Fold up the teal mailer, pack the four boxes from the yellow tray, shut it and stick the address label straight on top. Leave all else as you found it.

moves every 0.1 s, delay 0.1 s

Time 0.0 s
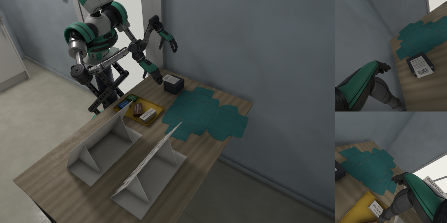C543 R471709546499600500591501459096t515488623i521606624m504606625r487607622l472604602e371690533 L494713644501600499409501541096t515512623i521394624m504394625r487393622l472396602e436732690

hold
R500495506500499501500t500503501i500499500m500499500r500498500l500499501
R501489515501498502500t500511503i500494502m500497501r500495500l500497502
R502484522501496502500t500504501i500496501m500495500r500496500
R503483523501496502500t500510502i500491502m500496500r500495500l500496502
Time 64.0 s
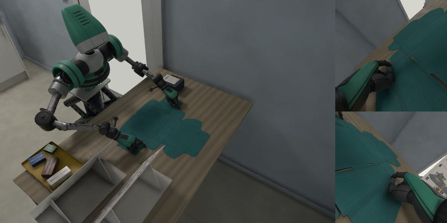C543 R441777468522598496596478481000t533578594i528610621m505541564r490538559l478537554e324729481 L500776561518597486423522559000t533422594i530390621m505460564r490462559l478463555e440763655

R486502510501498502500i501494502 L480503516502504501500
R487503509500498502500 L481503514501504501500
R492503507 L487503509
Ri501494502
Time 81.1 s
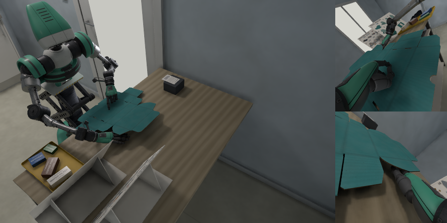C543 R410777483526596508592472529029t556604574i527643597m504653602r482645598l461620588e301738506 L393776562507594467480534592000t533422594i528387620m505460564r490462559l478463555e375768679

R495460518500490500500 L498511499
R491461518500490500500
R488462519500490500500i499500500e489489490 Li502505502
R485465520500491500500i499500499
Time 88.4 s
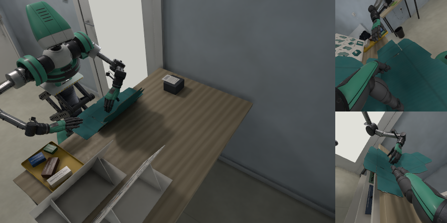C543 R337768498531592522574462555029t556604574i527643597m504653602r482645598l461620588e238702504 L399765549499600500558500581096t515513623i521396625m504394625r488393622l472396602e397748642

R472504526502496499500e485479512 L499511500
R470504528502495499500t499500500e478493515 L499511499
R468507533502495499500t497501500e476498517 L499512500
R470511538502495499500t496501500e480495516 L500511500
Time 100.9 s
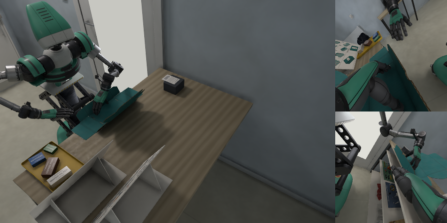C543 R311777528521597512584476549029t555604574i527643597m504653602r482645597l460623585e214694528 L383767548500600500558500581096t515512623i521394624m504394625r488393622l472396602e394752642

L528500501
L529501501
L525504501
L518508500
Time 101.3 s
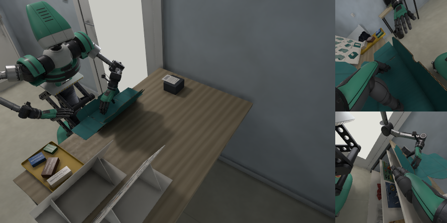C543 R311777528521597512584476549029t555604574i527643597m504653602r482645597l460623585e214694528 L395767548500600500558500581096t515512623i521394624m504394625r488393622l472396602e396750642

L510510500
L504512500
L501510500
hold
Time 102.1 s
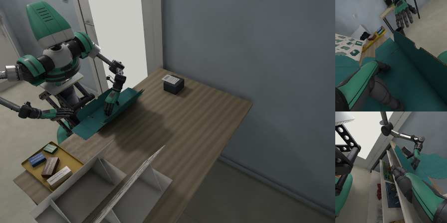C543 R311777528521597512584476549029t555604574i527643597m504653602r482645597l460623585e214694528 L398770548499600497558503581096t515512623i521394624m505394625r488393622l472396602e395751643

hold
Lm499499501
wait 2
Lm499499502
hold
Lm498499502
Lm498499501
R506500502500499500500 Lt500499500
R518501508500497500500
R530502512501496500500 Lt501498499m498498500
R534504511501496500500 Lt501497500
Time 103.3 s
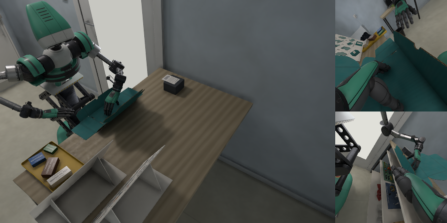C543 R316777530520597512583476551029t555604574i527643597m504653602r482645597l460623585e218696522 L398770548499600497558503581096t515512623i521394624m504394626r488393622l472396602e395751643

R531503503500497500500 Lt501496501
R524501490499497501500
R518498479498497501500
R515497474498496502500 Lt500497501
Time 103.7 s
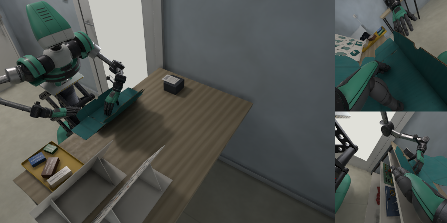C543 R327778530518597513580477555029t555604574i527643597m504653602r482645597l460623585e226702513 L398770548499600497558503581096t516510623i521394624m504394625r488393622l472396602e396751643

R514497474498495502500
R515497474498495503500
R516497475498496503500
R518497476498496503500
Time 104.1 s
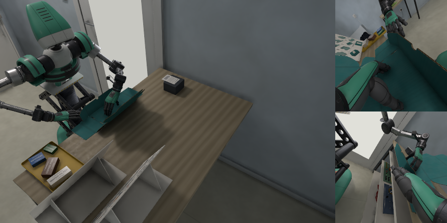C543 R333777518514598511577482562029t555604574i527643597m504653602r483644598l460623585e233706507 L398770548499600497558503581096t516509623i521394624m504393625r488393622l472396602e396751643

R521496478498496503500r499500500
R524495481496495504500
R526493487494494506500
R528490493492493508500m499499501r499501499 Lt500499500
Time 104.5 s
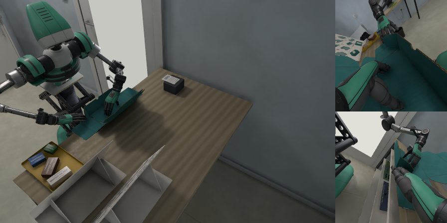C543 R342775510507599507573490568029t555604574i527643597m505652603r483644598l460623585e243711501 L398770548499600497558503581096t516509623i521394624m504394625r488393622l472396602e396751643

R528488499490493509500m499499501r500501499
R527487504490493510500
R526487509489493510500m499501500 Lt500498500
R525487512489493509500
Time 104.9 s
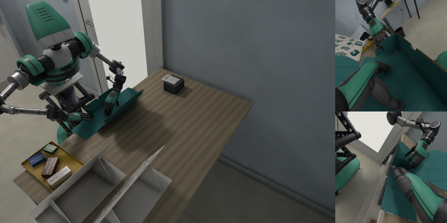C543 R351771510495600495566507575028t555604574i527643597m505650605r482645597l460623585e259715496 L398770548499600497558503581096t516509623i521394624m504393625r488393622l472396602e396751643

R520489513490494508500m499502498
R511494508i500499501m500502498 Lt499499500
R503498502498499501500
hold
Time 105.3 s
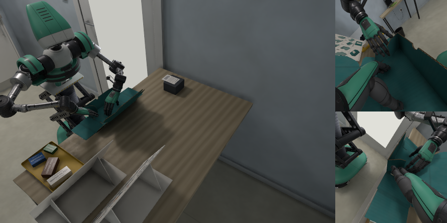C543 R357767514487598484560521577029t555604574i526642598m504653602r482645597l460623585e268716495 L398770548499600497558503581096t516509623i521394624m504393625r488393622l472396602e396751643

R500501499
hold
Ri501501500
hold
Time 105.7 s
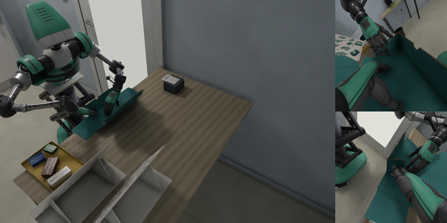C543 R357767513488598484560520577029t555604574i526641598m504654602r482645597l460623585e268716495 L398770548499600497558503581096t515509623i521394624m504394625r488393622l472396602e396751643

R500502499i501502499
Ri501503497
hold
R501500500i501499501
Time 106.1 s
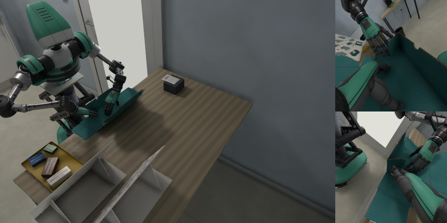C543 R357767513488598484560520577030t555604574i527644597m504654602r482645597l460623585e268716495 L398770548499600497558503581096t515509623i521394624m504394625r488393622l472396602e396751643

Lm499499501
Ri501499500
R501493498i501501499e501494499 Lt500499500
R501477497i501503496
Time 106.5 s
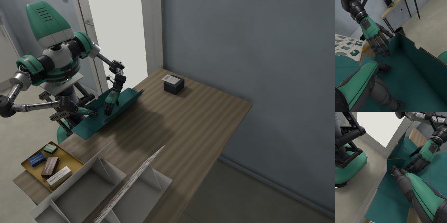C543 R357765513488598484560521577029t555604574i527643598m504654602r482645597l460623585e268715495 L398770548499600497558503581096t515509623i521394624m504394625r488393622l472396602e396751643

R500464494i501503496
R498460492501501500500i500502497 Lt500499501m498499501
R493469485503505498500
R486486474507509495500
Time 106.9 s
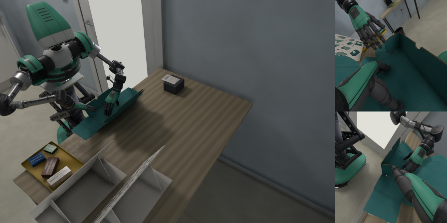C543 R356752510489598485562518576030t555604574i527643598m504654602r482645597l460623585e266711494 L398770548499600497558503581096t515509623i521394624m504394625r488393622l472396602e396751643

R480503466510512492500i500502497 Lt500499500
R478512463511514490500i500502498
R483518462509514491500
R493524459507511492500
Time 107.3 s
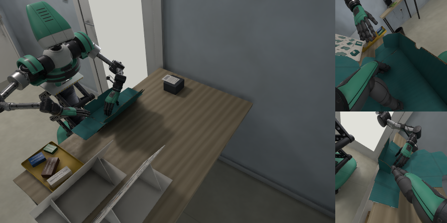C543 R347756495502600501578498563030t555604574i527645596m504654602r482645597l460623585e251711498 L398770548499600497558503581096t515509623i521394624m504394626r488393622l472396602e396751643

R504529456505507494500
R515532456
R525532458e537512492
R534529462500500500500
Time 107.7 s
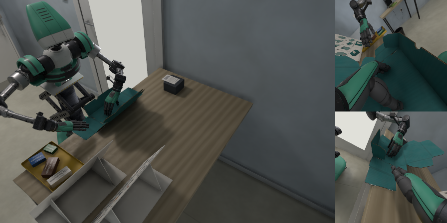C543 R354768478506600505580492559030t555604574i527645595m504654602r482645597l460623585e258715496 L398770548499600497558503581096t515509623i521394624m504394626r488393622l472396602e396751643

R541523467500500499500
R545519475501500498500
R544513488
R538507506
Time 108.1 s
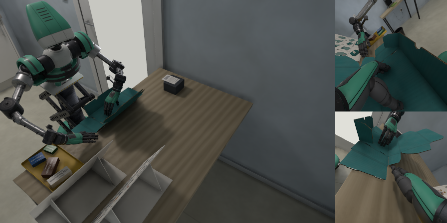C543 R369775469508599507580490559030t555604574i527645595m504654602r482645597l460623585e280721495 L398770548499600497558503581096t516509623i521394624m504394626r488393622l472396602e395751643

R527503522
R515500529e494498499 Lt500499500m498498500
R502500527
R490500520500498499500
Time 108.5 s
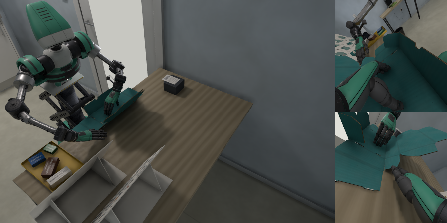C543 R375775480508600506580490559031t555604574i527645595m504654602r482645597l460623585e281721495 L398770548499600497558503581096t515509623i521394624m504393625r488393622l472396602e396751643

R484501515500497499500
R483501513501495500500
R485500514501494500500
R487501517500494500500i501499500
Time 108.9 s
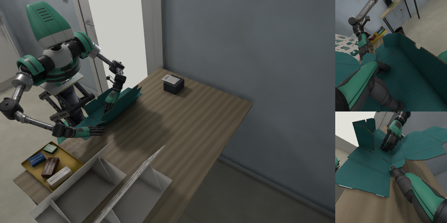C543 R369775485508599506576490564031t555604574i526645595m504654602r482645597l460623585e273721495 L398770548499600497558503581096t515509623i521394624m504393625r488393622l472396602e396751643

R489501518500495500500
R491500519500495501500
R492499520500495502500i501499501
R493499521499495502500i502498502
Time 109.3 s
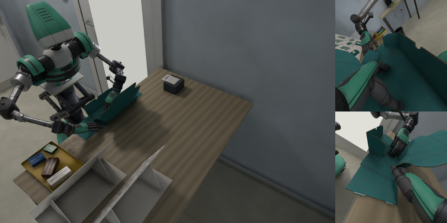C543 R365775494506600506572491569029t555604574i526643597m504654602r482645597l460623585e268720495 L398770548499600497558503581096t515509623i521394624m504394625r488393622l472396602e396751643

R496499521498494502500
R501498521498494502500i501500500m501501499e503496499
R507498521498494502500i500501499e509497499
R513497520498494502500m502501498e516499499
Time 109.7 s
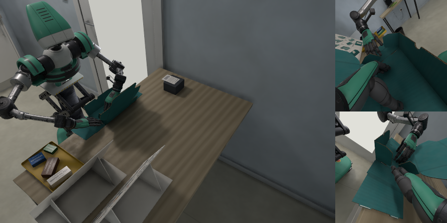C543 R365774503503600503566495575029t555604574i527642597m504654602r482645597l460623585e268719495 L398770548499600497558503581096t515509623i521394624m504394625r488393622l472396602e396751643

R513491516499495502500i499501499m501500500
R507479508t500500501m501500499 Lm499499501
R500467502
R495461498500501499500t501500500
